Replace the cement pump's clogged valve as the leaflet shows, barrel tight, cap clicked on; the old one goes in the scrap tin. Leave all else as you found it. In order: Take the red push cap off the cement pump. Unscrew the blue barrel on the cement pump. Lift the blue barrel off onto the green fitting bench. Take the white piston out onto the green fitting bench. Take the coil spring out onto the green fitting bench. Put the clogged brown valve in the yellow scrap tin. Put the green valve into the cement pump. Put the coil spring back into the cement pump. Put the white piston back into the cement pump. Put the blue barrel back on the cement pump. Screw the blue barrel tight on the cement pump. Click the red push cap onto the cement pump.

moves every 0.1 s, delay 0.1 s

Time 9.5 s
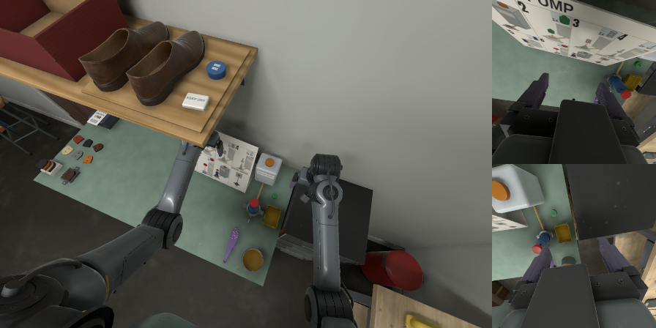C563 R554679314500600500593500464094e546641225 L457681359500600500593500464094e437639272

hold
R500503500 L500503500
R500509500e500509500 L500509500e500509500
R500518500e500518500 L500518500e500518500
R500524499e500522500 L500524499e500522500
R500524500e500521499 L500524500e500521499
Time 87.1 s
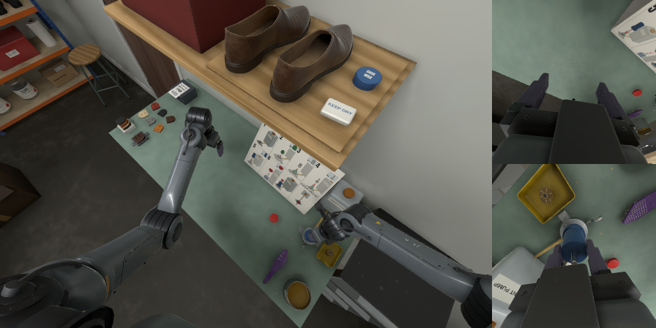C563 R575715277500600500405500469046e611598232 L462682362500600500592500462094e441640275

R500503500500556500500
R500503500500556500500
R500503500500555500500
R500503500500555500500
R500503500500555500500
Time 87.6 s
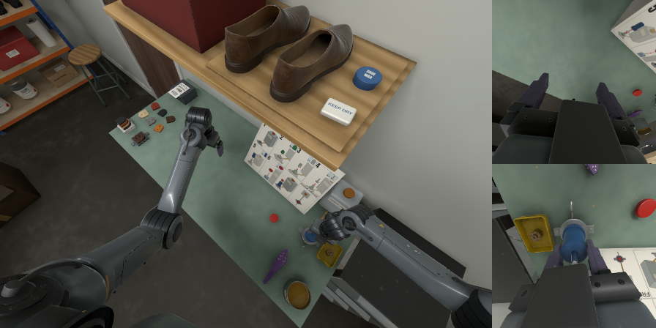C563 R575715277500600500426500567046e611606226 L462682362500600500592500462094e441640275

R500503500500555500500e497510493
R500503500500555500500
R500503500500556500500
R500503500500556500500
R500503500500555500500
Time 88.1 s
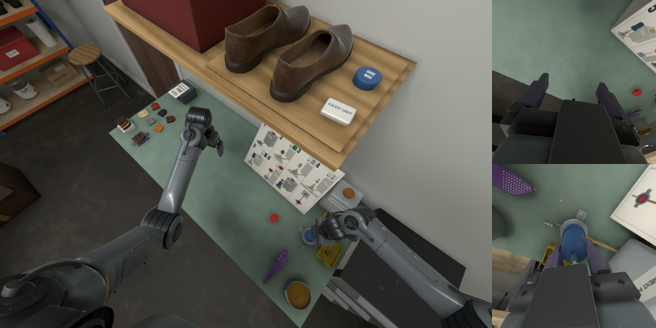C563 R575715277500600500521500598046e609612221 L462682362500600500592500462094e441640275

R500503500500555500500
R500503500500556500500
R500503500500555500500
R500503500500555500500e494510494
R500503500500556500500
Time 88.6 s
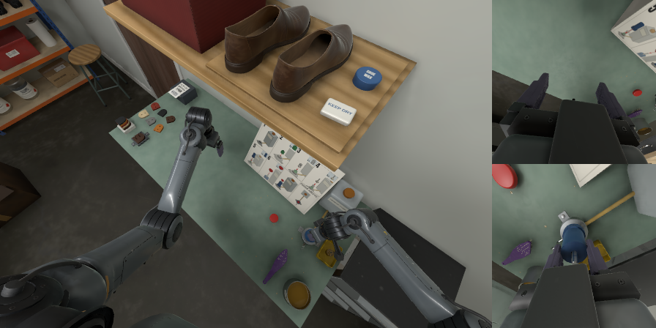C563 R575715277500600500595500531046e606619216 L462682362500600500592500462094e441640275

R500503500500555500500
R500503500500555500500
R501503500500556500500
R501503500500552500510
R501503500500532500500
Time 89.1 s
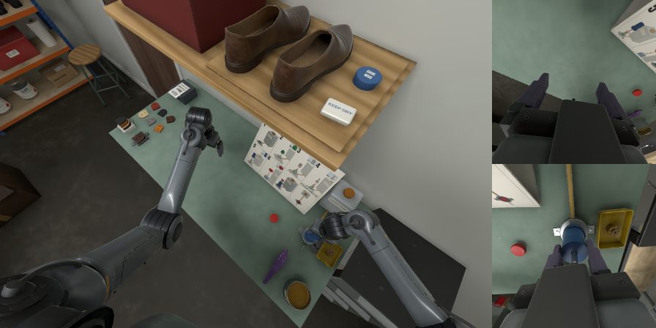C563 R575715277500600500574500433046e602624212 L462682362500600500592500462094e441640275

R501503500500511500500
hold
hold
hold
R500499500500496500500
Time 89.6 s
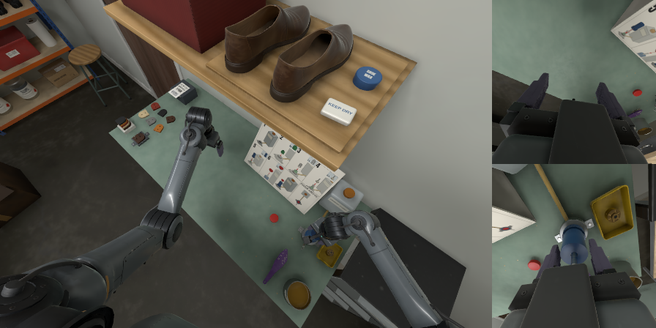C563 R575716277500600500553500415056e600626211 L462682362500600500592500462094e441640275

R500499500500477500500e505493505
R500500501500456500500
R501500501500447500500
R500500499500446500500
R499500499500446500500
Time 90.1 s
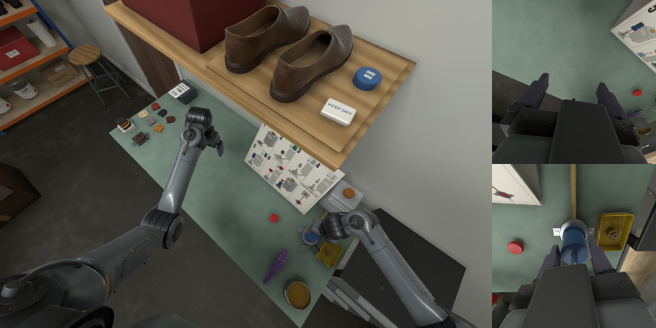C563 R575716277500600500590500456056e603623213 L462682362500600500592500462094e441640275

R500500500500446500500e508487509
R500500500500445500500
R500499501500445500500
R499500500500446500500
R500500500500446500500
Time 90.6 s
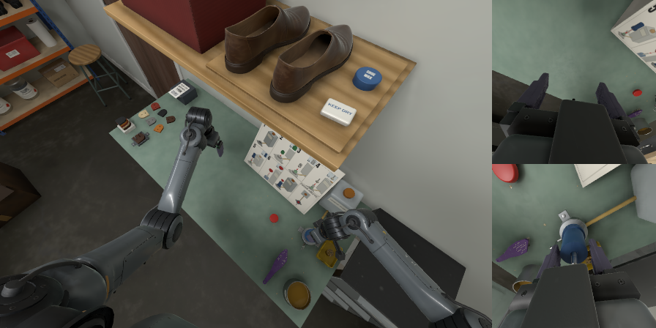C563 R575716277500600500583500556056e607617218 L462682362500600500592500462094e441640275

R501500500500446500500
R501500500500446500500
R500500500499446500500e504487511
R500500500500446500500
R500500501500445500500
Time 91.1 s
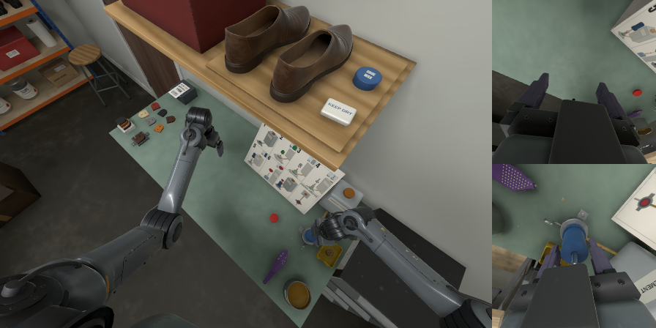C563 R575716277500600500494500600056e609611222 L462682362500600500592500462094e441640275

R500500499500445500500
R499500500500446501500
R500500500500446500500e501486512
R500500500500446500500
R500499501500446500500
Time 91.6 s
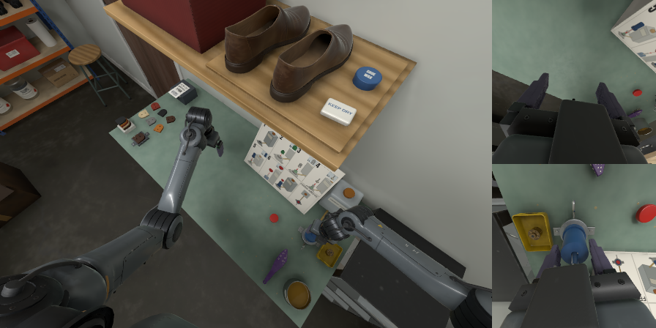C563 R575716277500600500410500544056e610604228 L462682362500600500592500462094e441640275

R500500500500445500500
R500500500500445500500
R500500500500446500500
R499500500500446500500
R500500500500446500500
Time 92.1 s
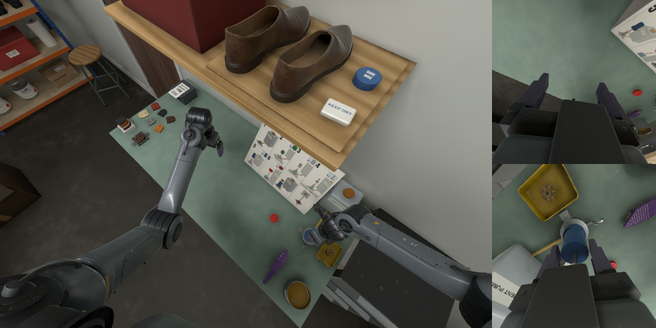C564 R576718267500600500417500444056e611599224 L462684351500600500593500463094e442642264

R500500500499446500500e496484515
R500499500499446500500
R500499500500445500495
R500500500500445501500
R500500500500450500500
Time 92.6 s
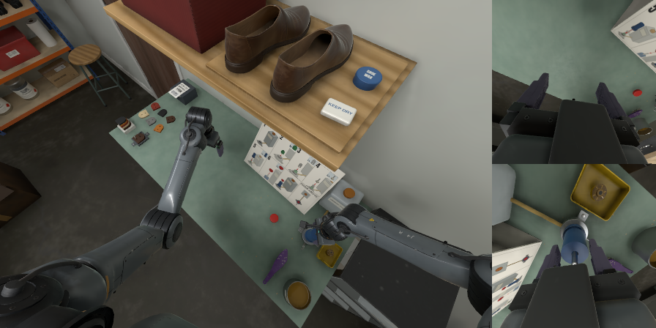C563 R575716277500600500506500400056e608589242 L462682362500600500592500462094e441640275

R500500500500469500500
hold
hold
R501500500500500500484
hold
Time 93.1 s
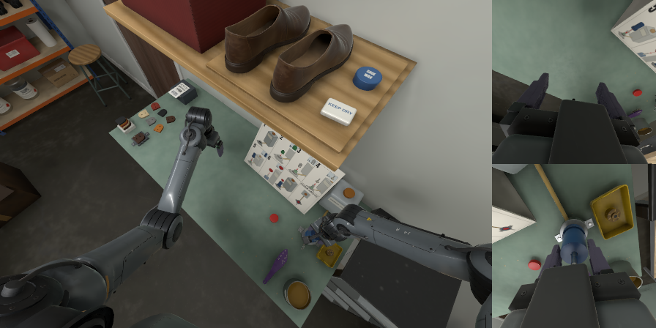C563 R575716277500600500552500415051e606586245 L462682362500600500592500462094e441640275

hold
hold
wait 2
R500500500500524500500
R500500500500547500500
R500500500500554500500
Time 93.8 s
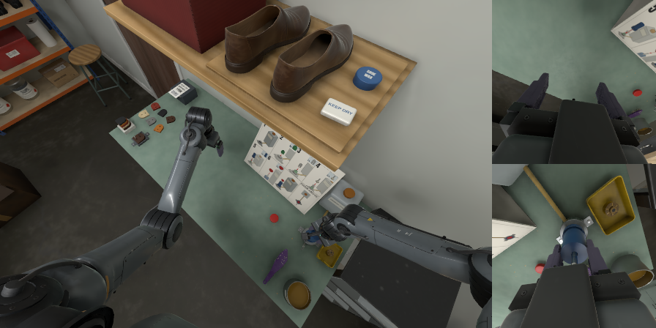C563 R575716277500600500529500404047e607587244 L462682362500600500592500462094e441640275

R500500500500554500500
R500500500500554500500
R500500500500555500500
R500500500500555500500
R500500500500554500500e502511490
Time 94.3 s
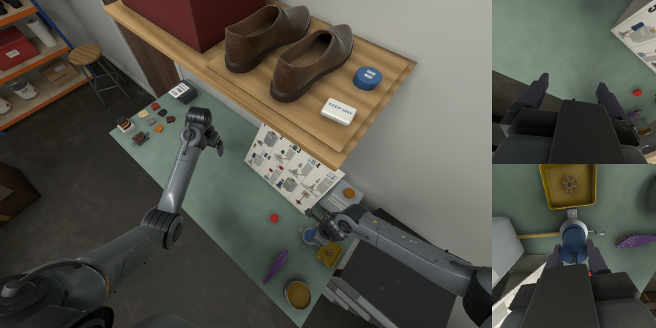C563 R575716277500600500432500427047e610595236 L462682362500600500592500462094e441640275

R500500500500554500500
R500500500500555500500
R500500500500554500500
R500500500500554500500
R500500500500555500500
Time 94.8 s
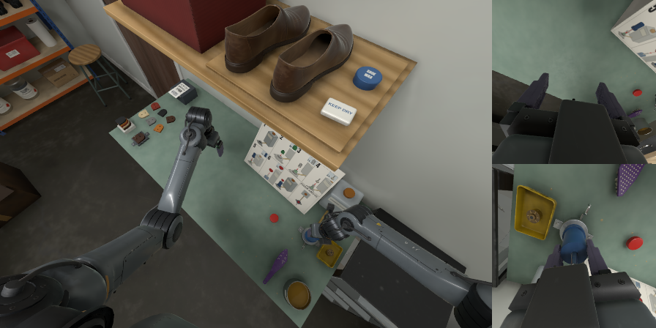C563 R575716277500600500402500521047e610602230 L462682362500600500592500462094e441640275

R500500500500555499500
R500500500500554499500e498510492
R501500500500554500500
R501500500500554500500
R500500500500555500500
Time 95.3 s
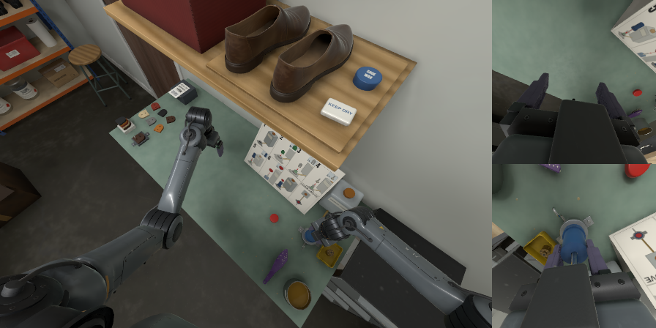C563 R575717277500600500470500595047e610609224 L462682362500600500592500462094e441640275

R500500500500555500500
R500500500500554500500
R500500500500554500500e496509494
R500500500500554500500
R500500500500555500500
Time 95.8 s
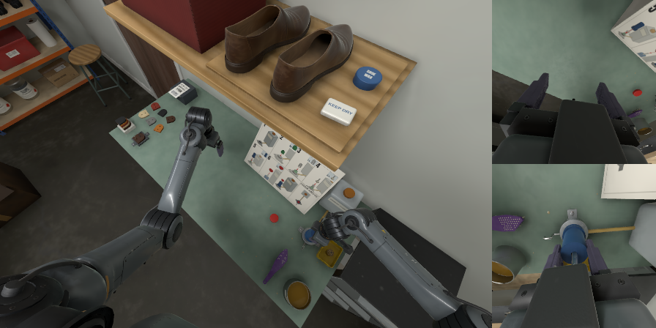C563 R575717277500600500567500574047e608615219 L462682362500600500592500462094e441640275

R500500500500555500500
R500500500500554500500
R500500500500554500500
R500500500500554500500
R500500500500554500500e493509494
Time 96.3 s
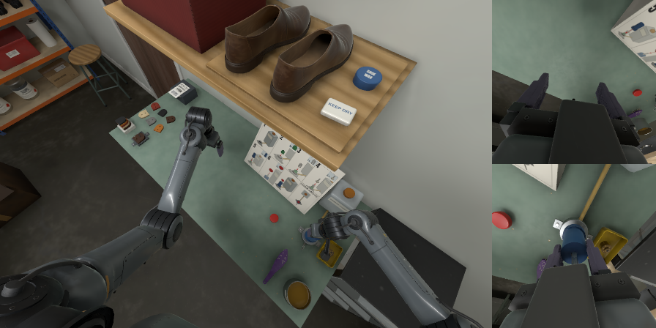C563 R575717277500600500598500479047e604622214 L462682362500600500592500462094e441640275

R500500500500555500500
R500500500500551500510
R500500500500531500500
R500500500500510500500
hold
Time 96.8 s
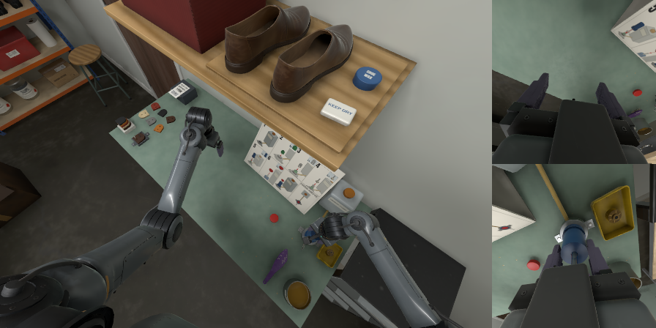C563 R575717277500600500553500415056e600627210 L462682362500600500592500462094e441640275

R500500500500496500500
R500500500500477500500
R500500501500456500500
R500500500500447500500
R500500500500446500500e510487509
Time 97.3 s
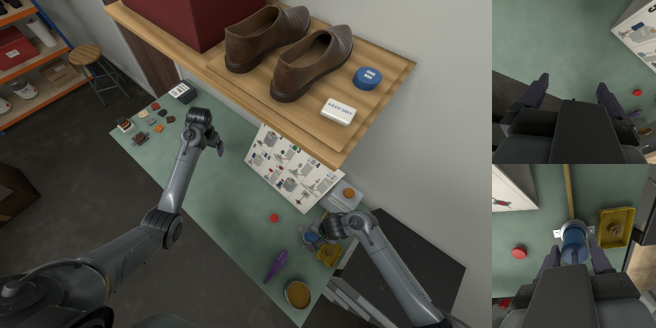C563 R575717277500600500585500447057e601625212 L462682362500600500592500462094e441640275

R501500500500446500500
R501499500500446500500
R500500499500446500500
R499500499499445500500
R500500501500445500500
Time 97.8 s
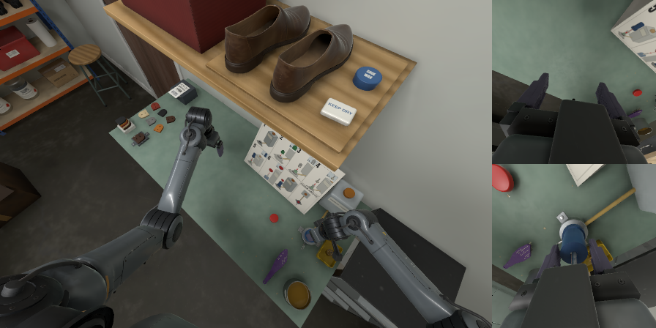C563 R575717277500600500589500546057e606619216 L462682362500600500592500462094e441640275

R500500501500446500500e506487510
R500500499500446500500
R500499500500446500500
R500500500500446500500
R500500500500446500500
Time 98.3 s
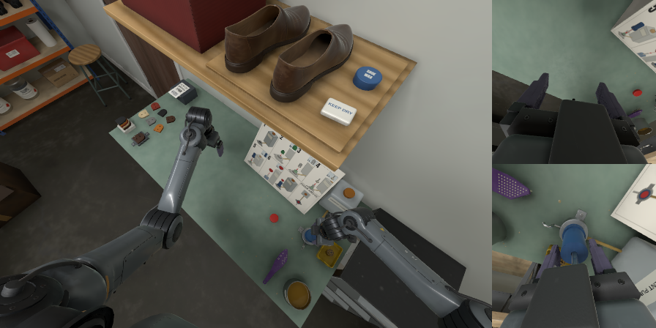C563 R575717277500600500505500600057e609612221 L462682362500600500592500462094e441640275

R500500500500445500500
R500499500500445500500e502486512
R500499500500446500500
R500500501500446500500
R499501500499446500500
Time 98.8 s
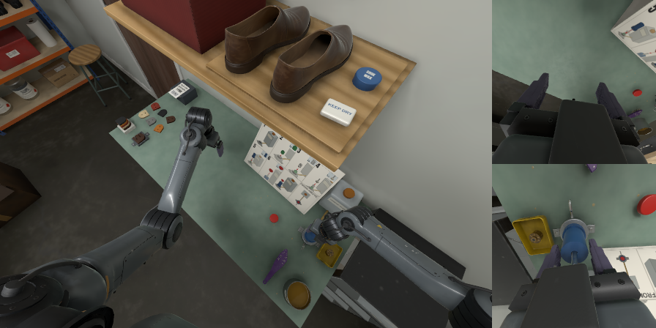C564 R576718267500600500415500553057e611607217 L462684351500600500593500463094e442642264

R500500500500446500500
R501499500500445501500
R501500500500446500500
R500500500500446500500e498486514
R499500500500446500500
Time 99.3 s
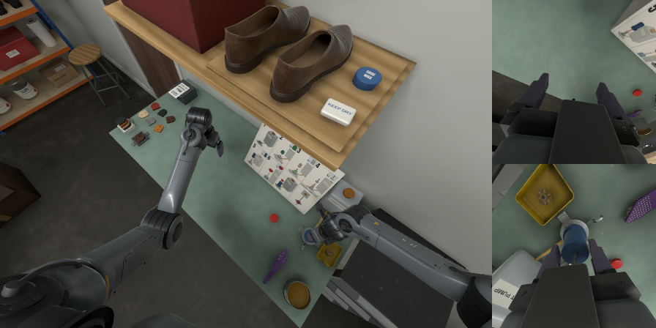C564 R576718267500600500412500453057e611601223 L462684351500600500593500463094e442642264

R500499500500446500500
R500500500500445500500
R500500500500445500500
R500500500499446500495
R500500500499446500500
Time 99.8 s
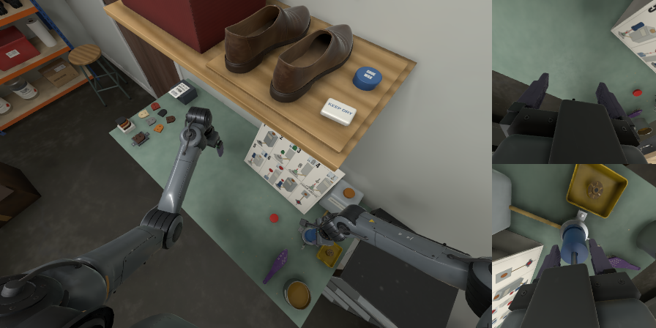C563 R575717277500600500496500400057e608592240 L462682362500600500592500462094e441640275

R500500500500450500500
R500499500500469501500
hold
R501500499500499500500
R500500500500500500484
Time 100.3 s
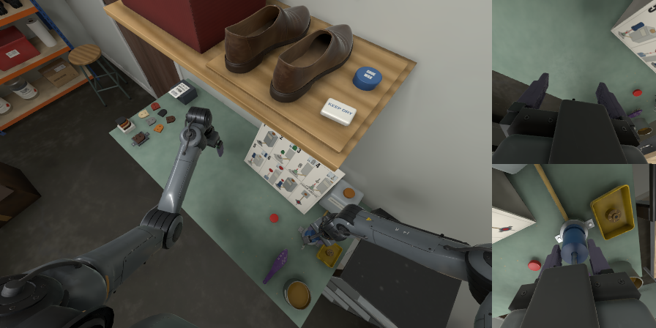C563 R575717277500600500552500415052e606587245 L462682362500600500592500462094e441640275

hold
hold
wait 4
R500500500500523500500
R500501500500546500500
R500501500500553500500e506512488
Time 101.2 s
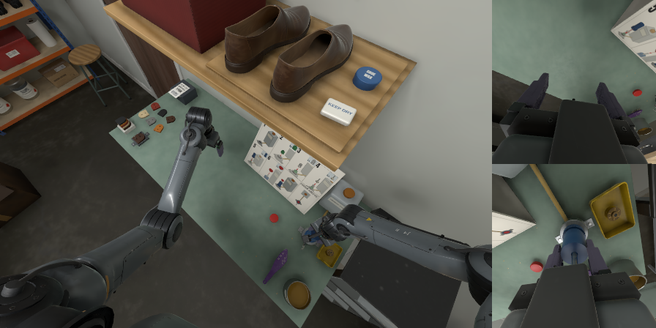C563 R575717277500600500540500408047e606588244 L462682362500600500592500462094e441640275

R500501500500554500500
R499501500500554500500
R499501500500554500500
R500501501500553500500
R500501501500553500500
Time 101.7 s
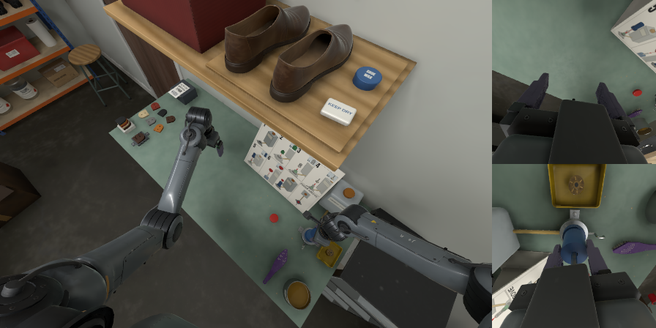C563 R575717277500600500442500419047e609595237 L462682362500600500592500462094e441640275

R500501501500554500500
R500501501500554500500
R500501501500554500500
R500501501500553500500e500510491
R500501501500554500500
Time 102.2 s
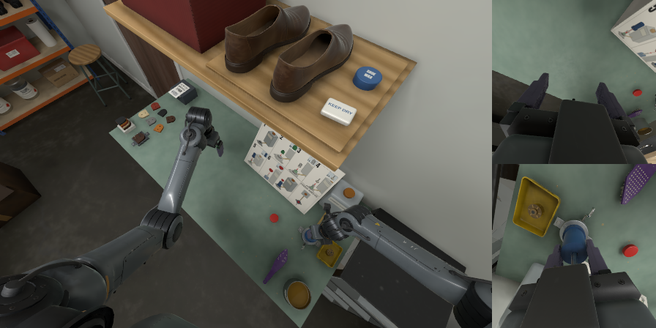C563 R575717277500600500402500518047e610603229 L462682362500600500592500462094e441640275

R500501501500554500500
R501501501500554499500
R501501501500554499500
R501501501500554499500
R501501501500553499500
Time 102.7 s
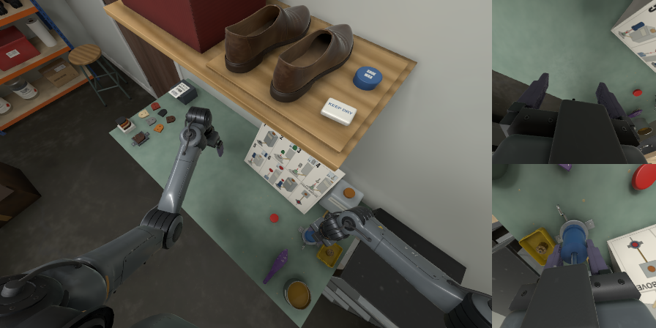C563 R574717277500600500456500590047e610609224 L462682362500600500592500462094e441640275

R501501500500553500500
R501501500500554500500e497509493
R501501500500554500500
R501501500500554500500
R501501500500554500500
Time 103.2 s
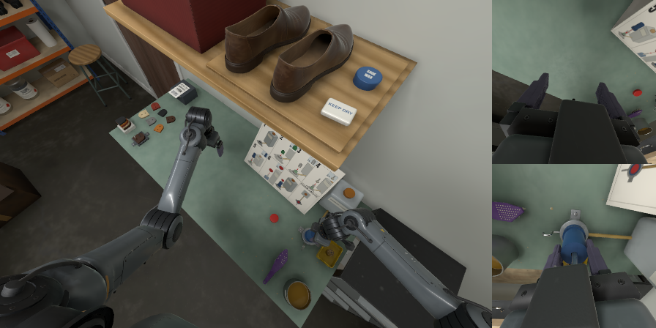C563 R575717277500600500562500578047e607616218 L462682362500600500592500462094e441640275

R501501500500553500500
R501501499500553500500
R500501499500554500500
R500501499500554500500e493509494
R500501499500554500500
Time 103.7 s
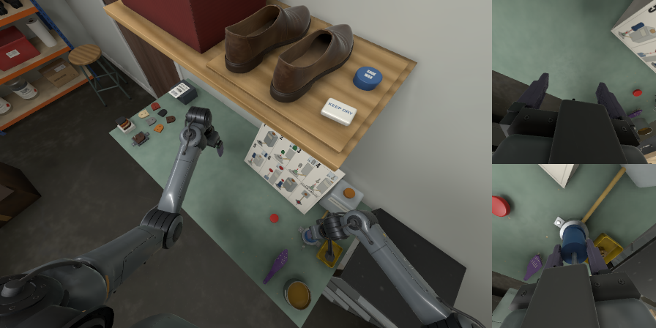C563 R575717277500600500600500497047e604622214 L462682362500600500592500462094e441640275

R500501499499553500500
R500501499500550500500
R500501499500538500500
R500500500500526500500
R499500500500520500500
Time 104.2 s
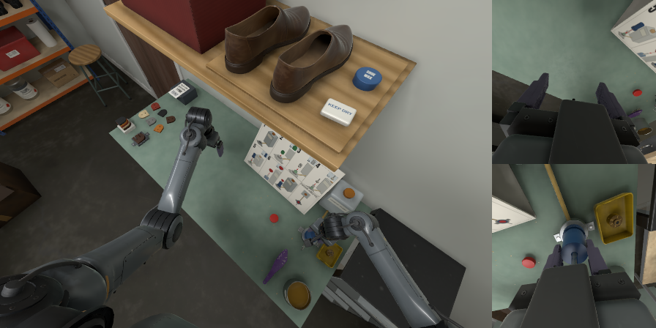C564 R576719267500600500559500419047e601628200 L462684351500600500593500463094e442642264

R499500500500519500500
R500501500500520500500
R500501500500519500500
R500500500500511500500
R501500500500505500500
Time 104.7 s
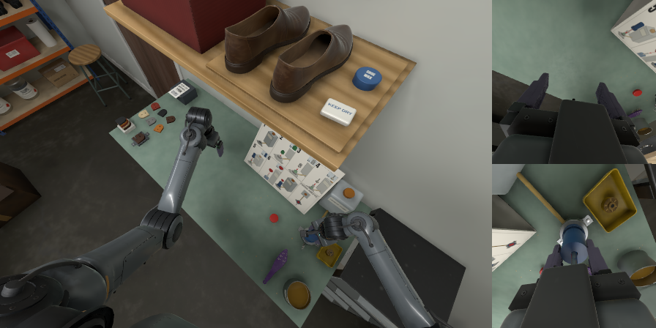C564 R575719267500600500526500403047e599631199 L462684351500600500593500463094e442642264

hold
hold
R501500500500502500510
hold
hold
hold
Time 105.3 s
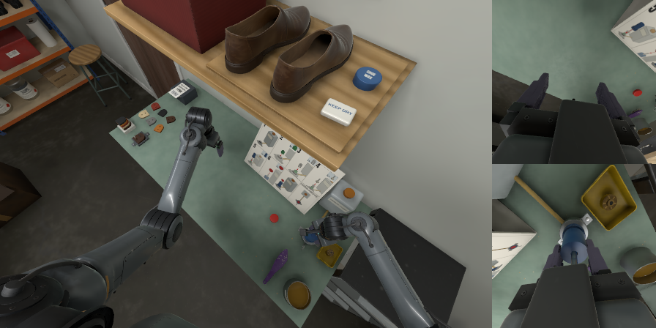C563 R575718277500600500524500403047e597630209 L462682362500600500592500462094e441640275

hold
hold
R499500500500496500500
R500500500500478500500e506494506
R500498501500462500500
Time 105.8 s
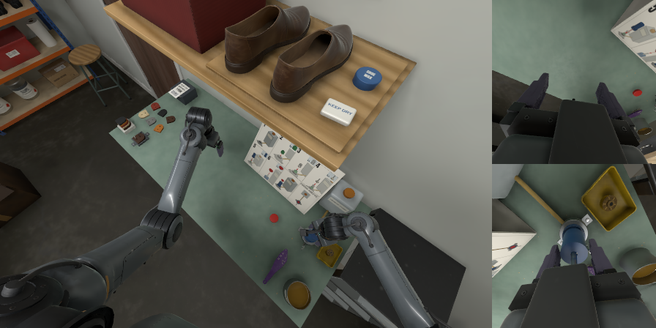C563 R575718277500600500530500404057e597630209 L462682362500600500592500462094e441640275

R501489500500472500500
R499478500500489500500
R496466503500492500500e510486509
R490459506500487500500e515476520
R477465513499484500500e508476532
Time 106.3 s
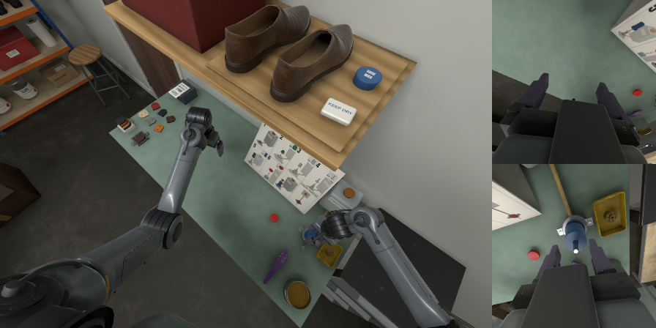C563 R573706278500600501565500424057e603624212 L462682362500600500592500462094e441640275

R465476518499482500500e497479542
R456489522499482500500e488482546
R455499523499482500500e482483547
R456510522500482500500e476485544
R460518521500482500500e470495535
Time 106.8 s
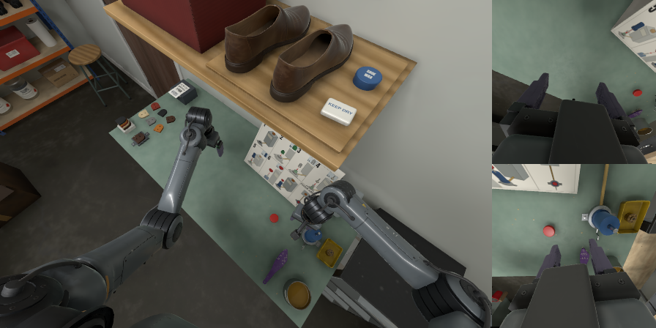C563 R553698289500600500587500450057e600612234 L462682362500600500592500462094e441640275

R464527519500482501500e466506525
R468535516500482501500e465511519
R477541511500482500500e466513512
R485544508501483500500e470515505
R493537504501486500500
